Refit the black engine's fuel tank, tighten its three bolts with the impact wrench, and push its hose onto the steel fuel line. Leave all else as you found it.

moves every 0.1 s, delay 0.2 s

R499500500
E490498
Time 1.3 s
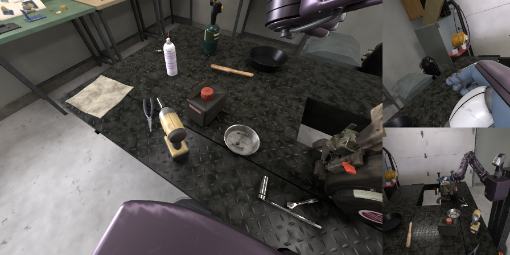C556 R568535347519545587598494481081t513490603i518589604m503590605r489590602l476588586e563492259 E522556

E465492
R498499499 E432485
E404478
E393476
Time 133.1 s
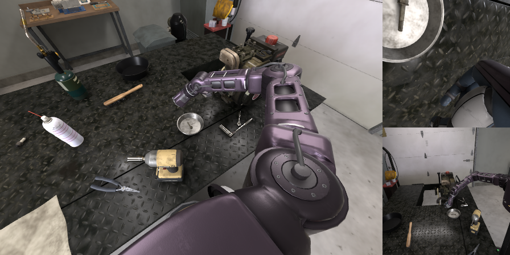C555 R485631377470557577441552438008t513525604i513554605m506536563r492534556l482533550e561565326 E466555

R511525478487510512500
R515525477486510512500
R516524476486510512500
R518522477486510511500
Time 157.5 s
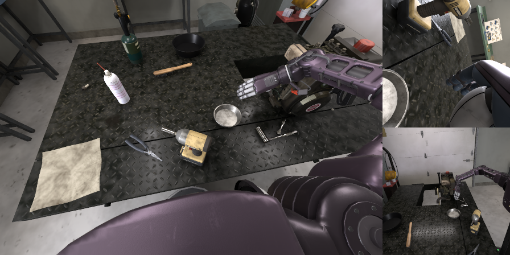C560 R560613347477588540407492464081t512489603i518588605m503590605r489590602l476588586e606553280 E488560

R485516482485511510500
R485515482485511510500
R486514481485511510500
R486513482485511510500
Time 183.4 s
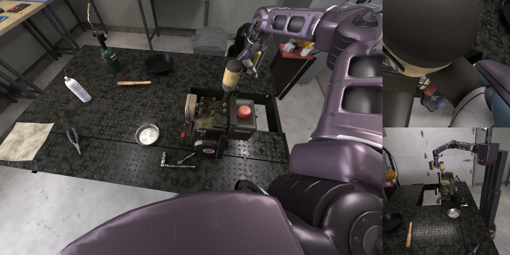C560 R555605365540586468430551550029t513491603i519543601m504522562r493522563l485527569e576538308 E488560

Ri495483486
hold
hold
hold
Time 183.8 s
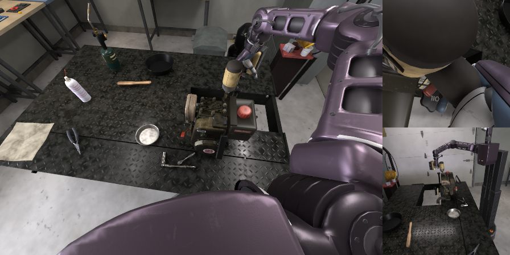C560 R555605365540586468430551551026t513491603i518537594m504522562r493522563l485527569e576538308 E488560

Ri498491495
Ri499490489
hold
hold
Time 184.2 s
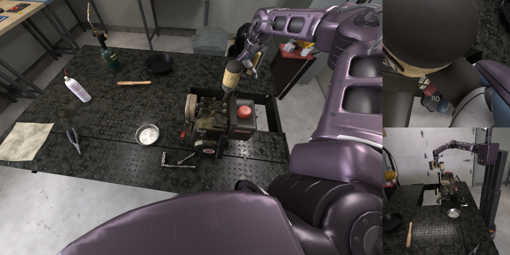C560 R555606365540586468431551551026t513491603i517536593m504522562r493522563l485527569e576538308 E488560

Rt500501500
Ri500492493
Ri500492492r499501492
hold
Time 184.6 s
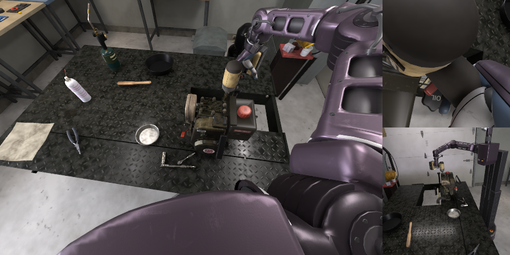C560 R555606365540586468430551550025t513490603i517534588m504522562r493522563l485527569e576538308 E488560

hold
R499497497
R498499498
R498501497
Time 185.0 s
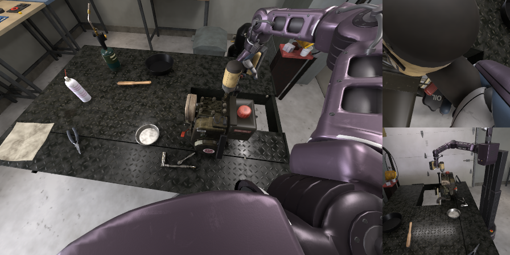C560 R555606365540586468430552550024t513491603i517534586m504522562r492522563l485527569e576538308 E488560

R498502497
R499501497i500492493
R499500496i501492492
Ri501493491
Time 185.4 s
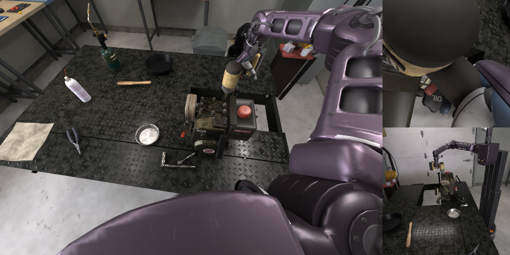C560 R555607365540586468430552550024t513492603i517534586m504522562r492522563l485527569e575539308 E488560

hold
Ri501493492
Ri502493492
hold
hold
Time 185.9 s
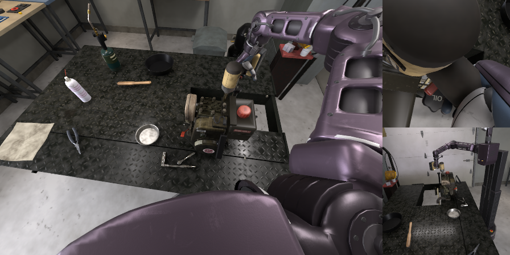C560 R555607365540586468430551550023t513492603i518533582m504522562r492522563l485527569e575539309 E488560

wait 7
Ri499503507
Ri497515512
Ri497516511
Ri496518509
Ri496520506
Ri497521505
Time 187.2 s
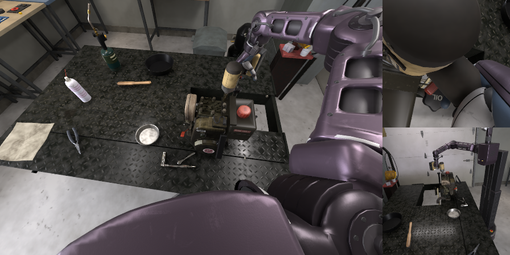C560 R555607365540586468430551550031t513492603i515548594m504522563r492522563l485527569e575539309 E488560

Ri498510504
Ri500500502
hold
hold
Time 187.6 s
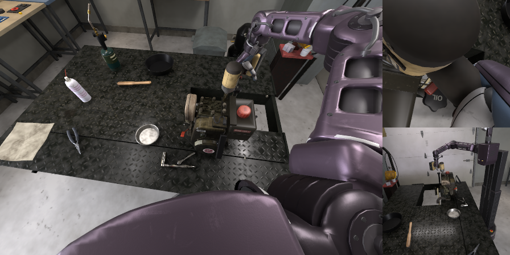C560 R555607365540586468430551549041t513492603i512568601m504522563r492522563l485527569e575539309 E488560

R497492497
R497484496
R497477495
R497474491i500498500
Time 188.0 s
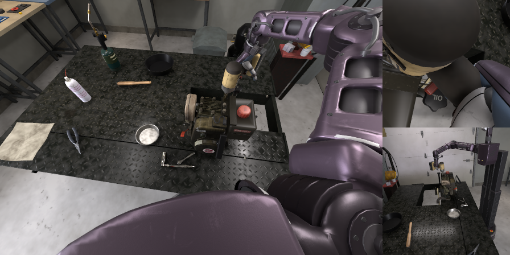C560 R555607365540586467430552549039t513492603i512564602m504522563r492522563l485527569e575539309 E488560

R496481484
R496489478
R495496478
R496497483
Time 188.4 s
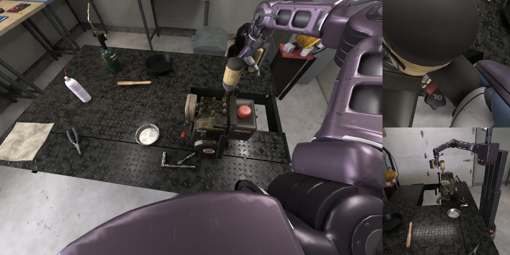C560 R555600362541585468430552549039t513492603i512563602m504522563r492522563l485527569e578535306 E488560

R496497490
R497497496500500500500
hold
hold
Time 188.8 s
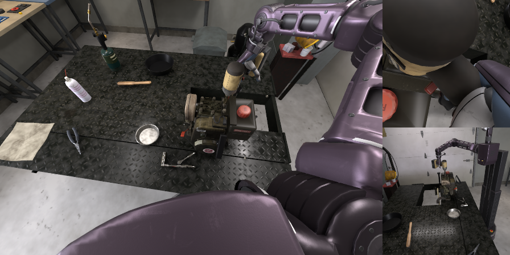C560 R554601356541585468430552549038t513492603i512562602m504522563r492522563l485527569e582534303 E488560

hold
R498495498
R497495498
R497497499
R497498499
R497499499
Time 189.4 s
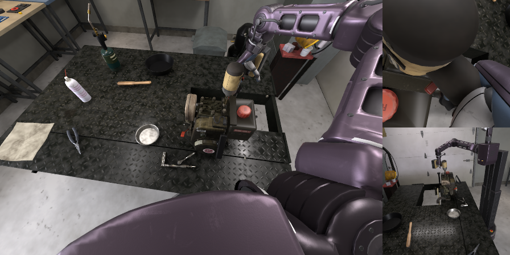C560 R554601356542585467431553549038t513492603i512562602m504522563r492522563l485527569e581534304 E488560

R498500498
R498500497
R498500497
R498499498
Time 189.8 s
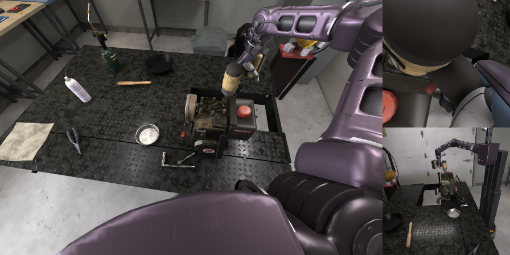C560 R554602357542585467431553548038t513492603i512562602m504522563r492522563l485527569e581534304 E488560

R498500498
R498500498
R498500498
hold
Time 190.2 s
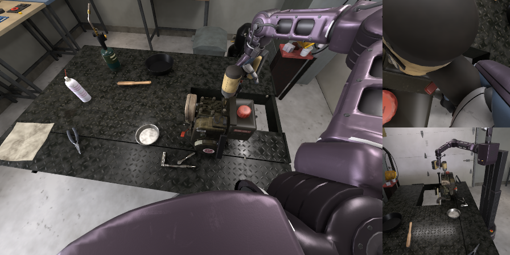C560 R554604357542585467431553549038t513492603i512562602m504522563r492522563l485527569e581535304 E488560

hold
R497499497501500500500
hold
hold
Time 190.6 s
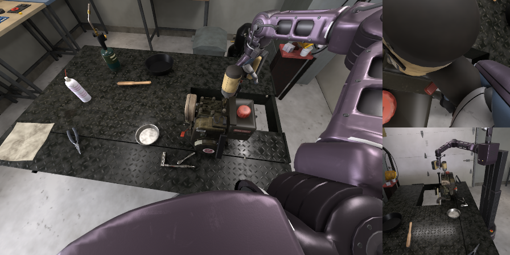C560 R554605357541585467430552549038t513492603i512562602m504522563r492522563l485527569e581536305 E488560

Ri506490502
Ri506482496
Ri504479492
Ri499480490
Ri498482488
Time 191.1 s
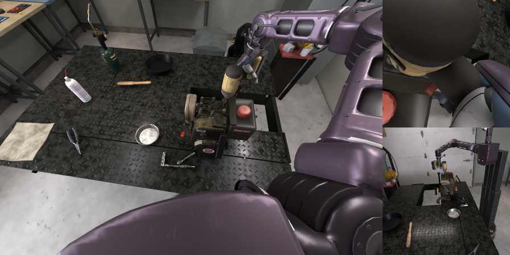C560 R554605357541585467430552549032t513492603i518550601m504522562r492522563l485527569e581536305 E488560

Ri496484487
Ri496488490
Rt500501500i498491494
hold
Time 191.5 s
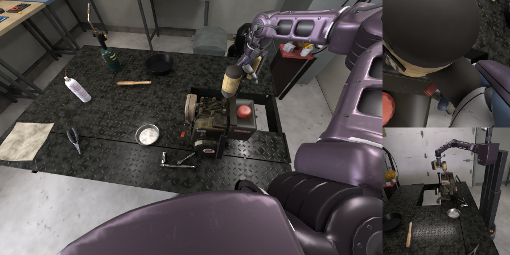C560 R554605357540585467430552549026t513492603i518538591m504522562r492522563l485527569e581536304 E488560

hold
hold
hold
hold
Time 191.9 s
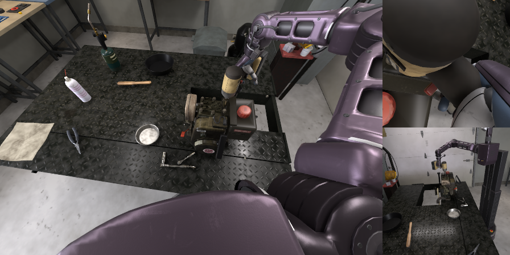C560 R554605357541585467431552549025t513492603i518538592m504522562r492522563l485527569e581536304 E488560

Ri499492498
Ri498487486
hold
hold
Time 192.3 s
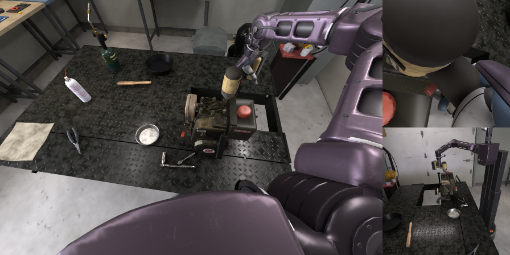C560 R554606357541585467431553549025t513492603i517538591m504522562r492522563l485527569e581536304 E488560

Rt500501500i499492493
hold
Rt499501500r499501492
hold
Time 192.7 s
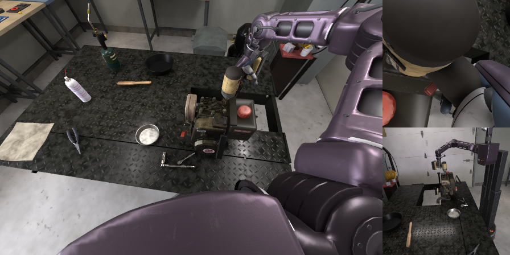C560 R554606357541585467431553549023t513493603i517534585m504522562r492522563l485527569e581536304 E488560

hold
hold
hold
hold
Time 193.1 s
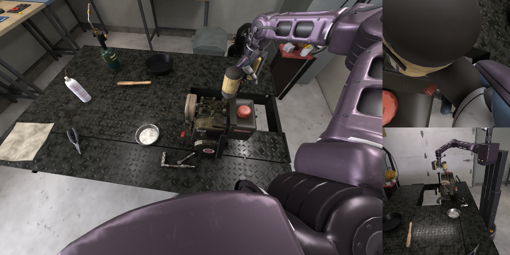C560 R554606356541585467431553549022t512493602i517533585m504521562r492522562l485527569e581536304 E488560

R498497498
R498499498t501500500
R498501498
R498502498e502507501
R498503497
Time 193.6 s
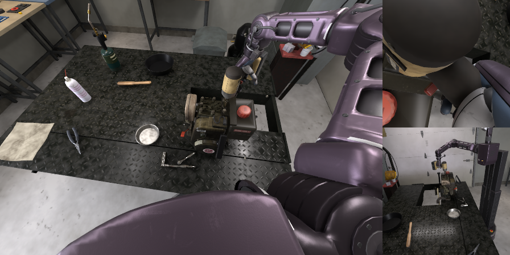C560 R554606357541585467430553549022t512493602i517533585m504521562r492522562l485527569e581536305 E488560

R498504497
Ri499493494
Ri500493492
Ri500492491
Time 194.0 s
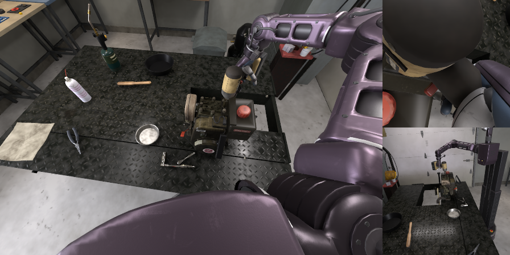C560 R554607357540586467430552549021t513493602i517533584m504521561r492522562l485527569e581538305 E488560

hold
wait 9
Ri500503507
Ri500515512
Ri499516512
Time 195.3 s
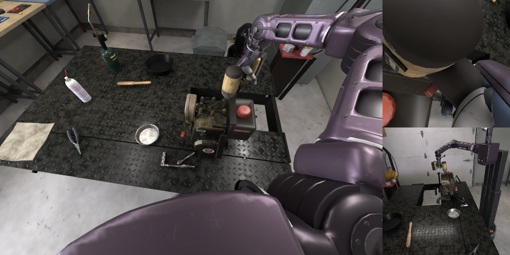C560 R553607357539586467430551549020t513493602i517531582m504521561r492521562l485527569e581538305 E488560

Ri496518509
Ri495520506
Ri497521505
Ri502511504
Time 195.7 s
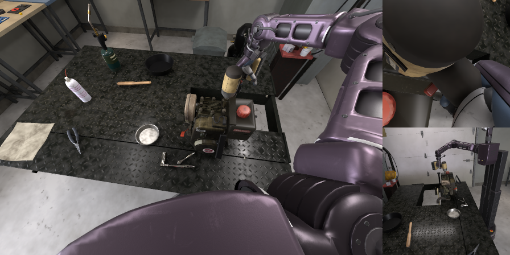C560 R553607357539586467430551549030t513493602i516549597m504521562r492522562l485527569e581538305 E488560

Ri504501503
hold
hold
R497500496
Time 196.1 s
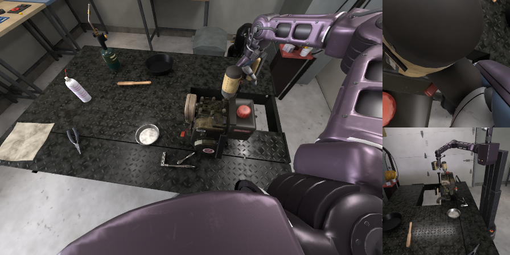C560 R553607357539586467429551549039t513493602i515567603m504521562r492522562l485527569e581538305 E488560

R497496496
R497493496
R497491497
R498490498i501497499
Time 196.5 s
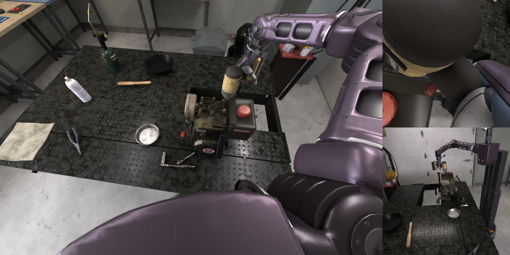C560 R554606357540585466430552549038t513493602i517564603m504522562r492522562l485527569e581538305 E488560

R499490498
R499492498
hold
hold
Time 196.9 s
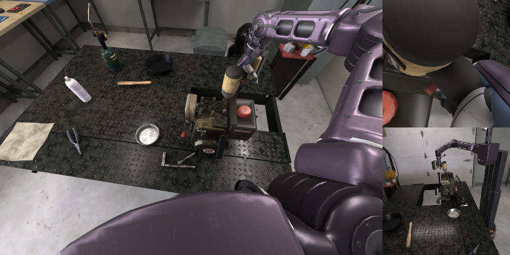C560 R554604356541585467431553549036t513493602i518562602m504522563r492522563l485527569e582536304 E488560

hold
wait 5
R497496499
R497496500
R497497500
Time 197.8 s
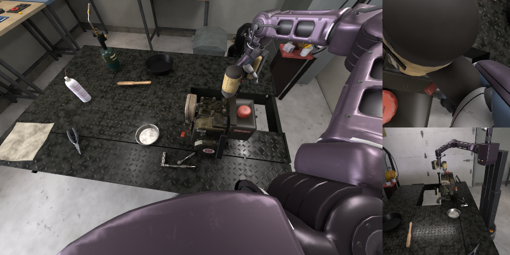C560 R554604356542585467431553549036t513493602i518562602m504522563r492522563l485527569e582536304 E488560

R497497499
R497498498
R498499497
R498500497
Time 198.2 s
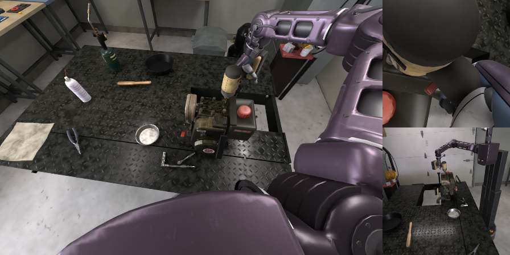C560 R553605357541585467431553549036t513493602i518562602m504522563r492522563l485527569e581537305 E488560

R498500498
R498500498
R498500498
R498500498
